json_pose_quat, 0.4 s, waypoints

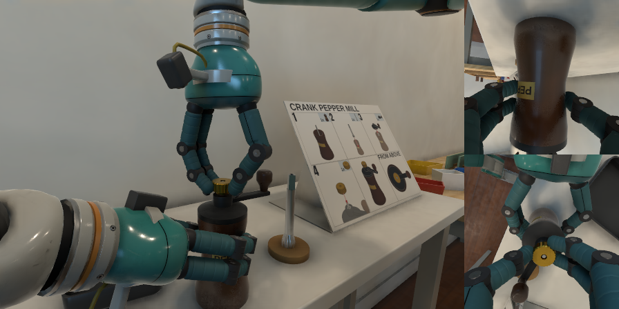R 375 -227 152, 0 -1 -100, 95 32 0, 16, tips 0 -17 145, 12 15 145, -12 19 147. L 379 -223 76, 14 -90 -41, 99 16 -1, 47, tips 0 31 145, 12 -31 146, -12 -34 146. Base. Camera 177 -62 229, 73 -66 -17, -67 -74 0
{"right": {"position": [0.375, -0.227, 0.152], "rotation": [0.003, 0.581, 0.814, -0.002], "gripper": 0.016, "thumb": [0.000, -0.017, 0.145], "index": [0.012, 0.015, 0.145], "middle": [-0.012, 0.019, 0.147]}, "left": {"position": [0.379, -0.223, 0.076], "rotation": [0.413, 0.541, 0.640, -0.355], "gripper": 0.047, "thumb": [0.000, 0.031, 0.145], "index": [0.012, -0.031, 0.146], "middle": [-0.012, -0.034, 0.146]}, "base": [0.000, 0.000, 0.000]}

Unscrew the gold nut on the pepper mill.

{"right": {"position": [0.375, -0.229, 0.152], "rotation": [0.004, 0.453, 0.892, 0.001], "gripper": 0.001, "thumb": [0.000, -0.001, 0.138], "index": [0.012, 0.007, 0.142], "middle": [-0.012, 0.004, 0.141]}, "left": {"position": [0.379, -0.222, 0.075], "rotation": [0.414, 0.542, 0.640, -0.355], "gripper": 0.032, "thumb": [0.000, 0.000, 0.133], "index": [0.012, -0.005, 0.138], "middle": [-0.012, -0.008, 0.139]}}
